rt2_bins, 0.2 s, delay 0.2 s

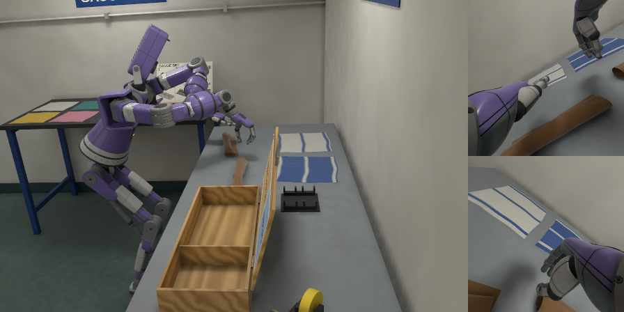R 642 -195 962, -11 0 -99, 99 1 -11, 22, tips 15 28 124, 21 65 126, 4 65 126, -13 66 121. L 513 -21 937, 22 -4 -98, -96 -17 -21, 25, tips 59 -102 74, 26 -139 103, 5 -147 109, -17 -139 104. Base. Camera 844 -2065 1628, -13 92 -37, 99 11 -6

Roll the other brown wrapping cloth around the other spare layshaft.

0 128 128 128 128 128 128 197 128 128 128 128 128 128 128 128 128 128 128 128 125 126 124 127 124 128 179 128 128 128 128 128 128 128 128 128 128 128 128 128 128 128
